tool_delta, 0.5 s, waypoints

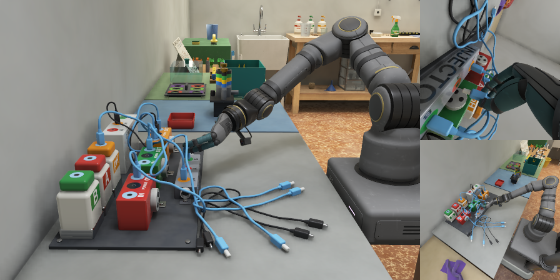R -49 320 862, -92 39 -2, -1 -10 -99, 7, tips 11 26 105, 18 47 106, 3 46 105. Base. Camera 415, 0 33 94, 100 0 0

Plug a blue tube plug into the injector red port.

R517499508497505508493t503516495i499489495m501495498 B500500500
